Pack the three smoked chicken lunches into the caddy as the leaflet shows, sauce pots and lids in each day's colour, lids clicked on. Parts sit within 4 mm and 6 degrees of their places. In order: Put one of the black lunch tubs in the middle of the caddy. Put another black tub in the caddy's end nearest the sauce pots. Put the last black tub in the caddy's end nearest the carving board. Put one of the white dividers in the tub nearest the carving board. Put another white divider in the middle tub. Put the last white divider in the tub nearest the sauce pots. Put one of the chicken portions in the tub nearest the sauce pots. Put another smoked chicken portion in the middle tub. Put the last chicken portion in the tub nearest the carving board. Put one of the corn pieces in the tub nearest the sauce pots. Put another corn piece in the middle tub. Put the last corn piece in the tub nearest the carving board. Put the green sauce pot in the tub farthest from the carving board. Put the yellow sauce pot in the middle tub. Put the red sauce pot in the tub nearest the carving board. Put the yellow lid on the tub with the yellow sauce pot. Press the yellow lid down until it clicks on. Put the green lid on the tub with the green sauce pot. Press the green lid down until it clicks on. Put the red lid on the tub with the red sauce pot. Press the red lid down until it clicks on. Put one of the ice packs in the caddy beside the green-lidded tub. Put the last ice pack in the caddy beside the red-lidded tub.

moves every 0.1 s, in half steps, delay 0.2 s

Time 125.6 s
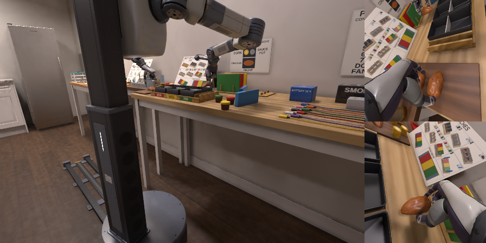C517 R545530570501600503494497600033t515514624i515580625m506544564r490541557l478541552e578470470 L438531625499600500401499511045t515494625i515412625m506456574r490460566l479460559e361463573

R461490449498434501500
R456496443498434501500
R454498440498434501500
R454498440498434501500
R454498440498432501500
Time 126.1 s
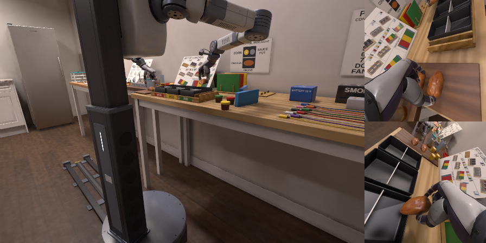C517 R535526557499600502442498582033t515514624i515580625m506545563r490542556l478542551e582464463 L438531625499600500401499511045t515494625i515412625m506456574r490460566l479460559e361463573

R454500440498432501500
R454500440498432501500
R455500441498434501500e495504515
R459500446498434501500e494502521
R462502453498434501500e491504529
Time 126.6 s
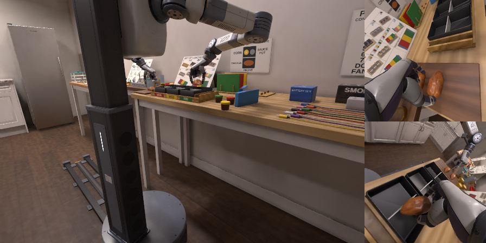C517 R524525541498600501407498536033t515514624i515580625m506545563r490542556l478542551e582466462 L438531625499600500401499511045t515494625i515412625m506456574r490460566l479460559e361463573

R466504458498438501500e489508530
R472510464498458501500e492508518
R475518468500480500500
R486514480
hold
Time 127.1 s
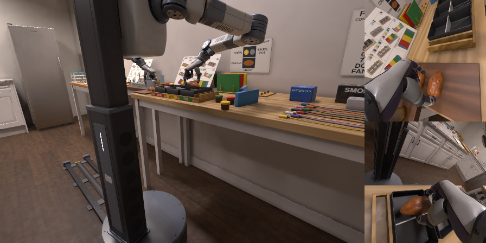C517 R515527530498600499401498489033t515514624i515580625m506545563r490542556l478542551e580467467 L438531625499600500401499511045t515494625i515412625m506456574r490460566l479460559e361463573

R500500500
hold
hold
hold
R497514500497506500500
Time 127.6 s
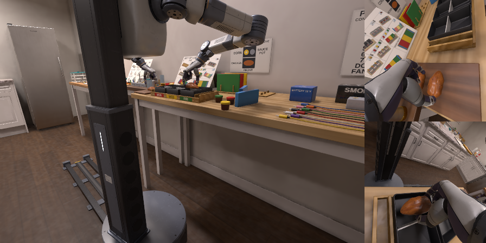C517 R514528529498600500401498488033t515514624i515580625m506545563r490542556l478542551e580468467 L438531625499600500401499511045t515494625i515412625m506456574r490460566l479460559e361463573

R496528501497510500500
R497538500
R500540500
R500538500
R499534498
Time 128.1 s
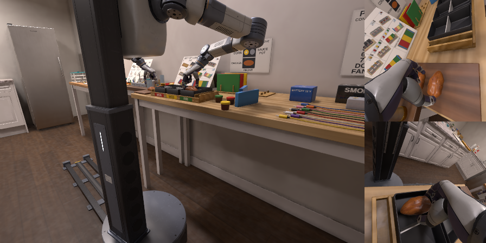C517 R514534529498600498400498493033t515514624i515580625m506545563r490542556l478542551e579471466 L438531625499600500401499511045t515494625i515412625m506456574r490460566l479460559e361463573

R500530500502502499500
R500526500t502514499i501488499
R500516500t500505500i500496500
Rt500499500i500501500
Rt499497500i500502500
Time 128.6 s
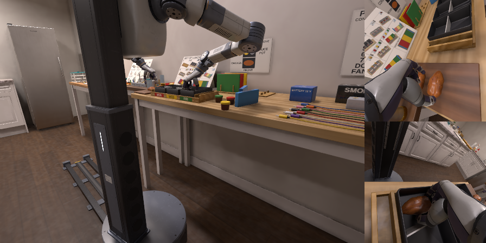C517 R513542528498600499400498493034t516514624i515580625m506545563r490542556l478542551e578475466 L438531625499600500401499511045t515494625i515412625m506456574r490460566l479460559e361463573

hold
hold
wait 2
Rt499498499
hold
R501496502i501501499
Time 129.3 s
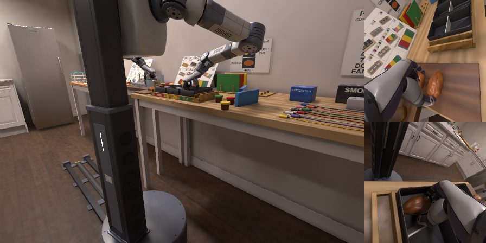C517 R514542528498600499400498494037t516512625i515582626m506545563r490542556l478542551e578475466 L438531625499600500401499511045t515494625i515412625m506456574r490460566l479460559e361463573

R501488502t498497499r500500501
R498480501t497497500e504486505
R498476501500498500500e507482505
R500470500t496496500
R503458500r500500499
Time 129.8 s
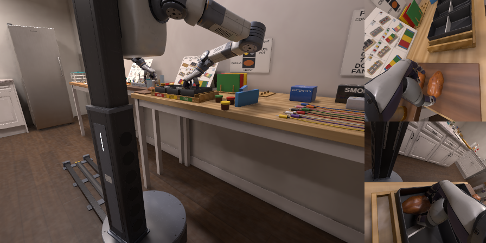C517 R513540528498600499400498494036t517513624i516582625m506545563r490542557l478542551e578474466 L438531625499600500401499511045t515494625i515412625m506456574r490460566l479460559e361463573

R501448502t500499500i500500501m500499502r500500501l500499501
R500450500t501501501i499500501m500499506r500498503l500500503
R499462498m500498507r500499506l500499504
R499480498i499499500m500499507
Rt501501500m500500506r500500503l501498504
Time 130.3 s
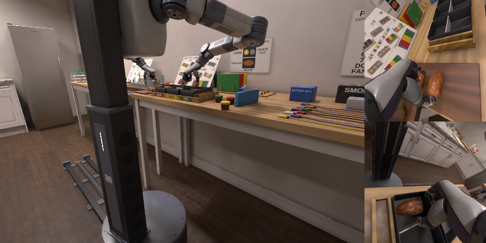C517 R514530529498600499400498493040t514509624i516583625m506544565r490541558l478541552e580469466 L438531625499600500401499511045t515494625i515412625m506456574r490460566l479460559e361463573

Rr500500502
Rr500500502l501499503
R500500500498504501500t500504500i500495500m500500501r500500503l500500502
R500500497497514500500l500500502
R499502493496528501500t500504500i500495500
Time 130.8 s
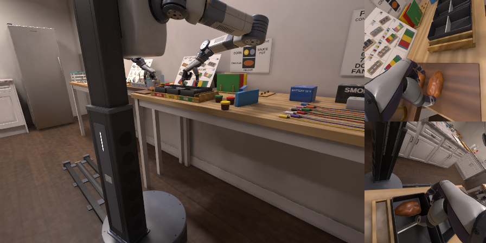C517 R514527528498600499400498493037t515511625i515583625m506543574r490541563l479539558e580468466 L438531625499600500401499511045t515494625i515412625m506456574r490460566l479460559e361463573

R498504489494542502500t500504500i500496500
R497504487491552502500e513490457
R497502484490558501500t500501500
R497502484490562503500t500507499i501492499m500500499r500500499l500500499
R497504484490560503500t500503500i500497500m500501500r500499500l501500500
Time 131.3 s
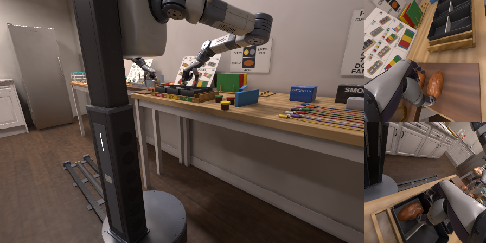C517 R513528526496600495402497521028t515516625i515576625m506543574r490541566l479539560e582468459 L438531625499600500401499511045t515494625i515412625m506456574r490460566l479460559e361463573

R498502486490552503500t500501500i500501500r500500501
R499500490494538502500t500498500m500500501r500500501
R499502493496528501500i500503500
R499502496496518501500
R497508497497512500500
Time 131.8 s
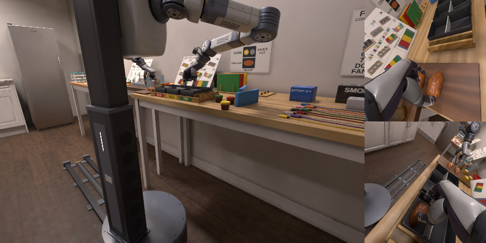C517 R512528523490599490423499563025t515519624i515574625m506544574r490540566l479539560e584466449 L438531625499600500401499511045t515494625i515412625m506456574r490460566l479460559e361463573

R497522497
R496534495
R496538495
R496536495
R497528497
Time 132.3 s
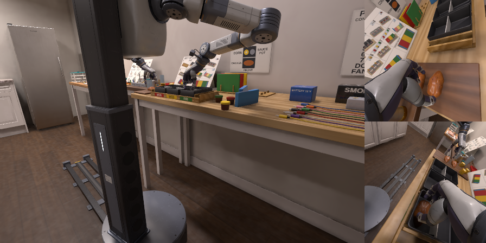C517 R512532522489599489429500571026t515518624i515575625m506543574r490540566l479539560e584468447 L438531625499600500401499511045t515494625i515412625m506456574r490460566l479460559e361463573

R497524497
R497522497
R499518498500498500500
R501508502500492500500e501496510
R504502505500488500500
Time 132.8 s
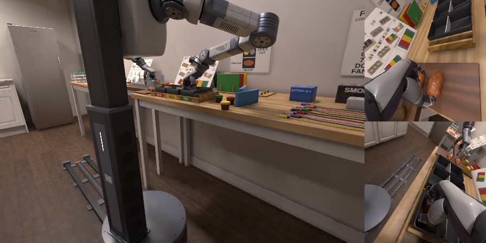C517 R511539521489599489429500570026t515518624i515575625m506543574r490540566l479539560e583472447 L438531625499600500401499511045t515494625i515412625m506456574r490460566l479460559e361463573

R505500506500486500500
R503500503500486500500
R501500504500488500500
R503500503500490500500
hold
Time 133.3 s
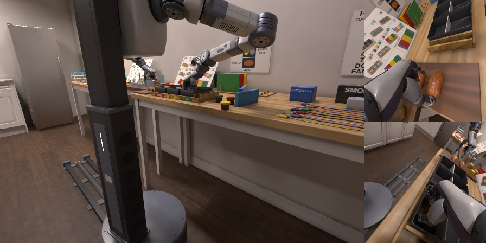C517 R512541521490599488423500563026t515518624i515575625m506543574r490540566l479539560e583471450 L438531625499600500401499511045t515494625i515412625m506456574r490460566l479460559e361463573

R501496502
R500486500
R501470502
R504454505
R504446507
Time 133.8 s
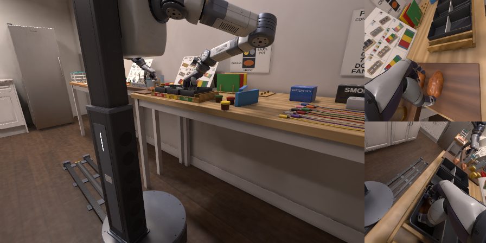C517 R512539522491599487420500560026t515518624i515575625m506543574r490540566l479539560e583471451 L438531625499600500401499511045t515494625i515412625m506456574r490460566l479460559e361463573

R504450507
R502460506
hold
hold
R502500499
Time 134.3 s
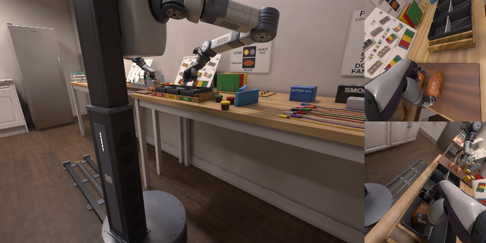C517 R513528523491599487420500560026t515518624i515575625m506543574r490540566l479539560e584466451 L438531625499600500401499511045t515494625i515412625m506456574r490460566l479460559e361463573

hold
R503500503500506500500
R502500509500518500500e503490497
R506502513500534497500e502492493
R509502516499548496500
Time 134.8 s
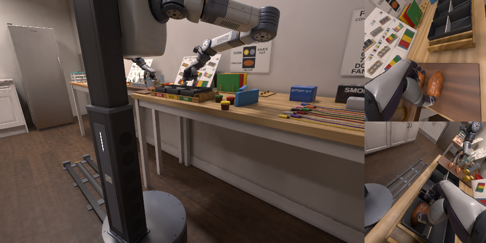C517 R513527523491599487421500561026t515518624i515575625m506543574r490540566l479539560e584466451 L438531625499600500401499511045t515494625i515412625m506456574r490460566l479460559e361463573

R510502521499558496500
R510502523500562494500
R511502522500564494500
R511502522499564496500
R511500525499564496500
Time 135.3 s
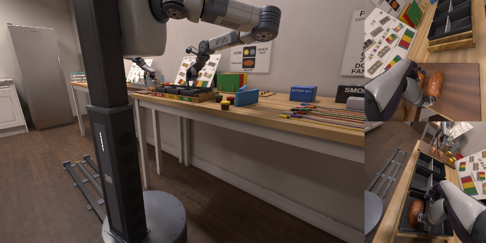C517 R515528528490599491453503588026t515518624i515575625m506543574r490540566l479539560e584466449 L438531625499600500401499511045t515494625i515412625m506456574r490460566l479460559e361463573

R511502525499564493500
R510502523499564493500
R510502523498564494500e479536547
R510502523499566496500e474532556
R511504525498566494500
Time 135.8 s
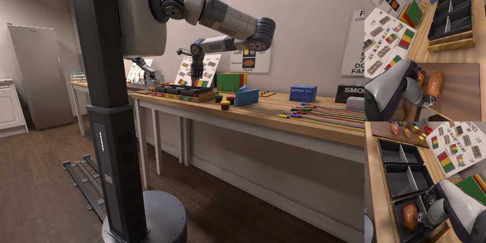C517 R518528534491599496507505600026t515518624i515575625m506543574r490540566l479539560e581475453 L438531625499600500401499511045t515494625i515412625m506456574r490460566l479460559e361463573

R510504523498562494500
R507504520498554494500
R506502516499546496500
R505502509497530497500
R504502505499516498500
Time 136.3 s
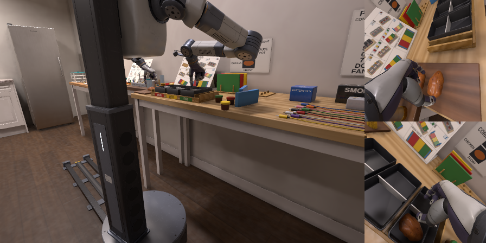C517 R521528540493600500559504581026t515518624i515575625m506543574r490540566l479539560e573484466 L438531625499600500401499511045t515494625i515412625m506456574r490460566l479460559e361463573

R501500502
R500508500
R500522500
R500534500
R500538500
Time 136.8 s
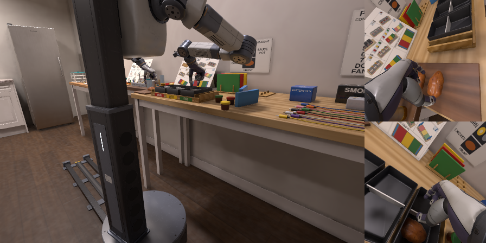C517 R521529542494600500570504571026t515518624i515575625m506543574r490540566l479539560e571486470 L438531625499600500401499511045t515494625i515412625m506456574r490460566l479460559e361463573

R500536500e495508497
R499530498e497504500
R500522500
R500520500
R500514500
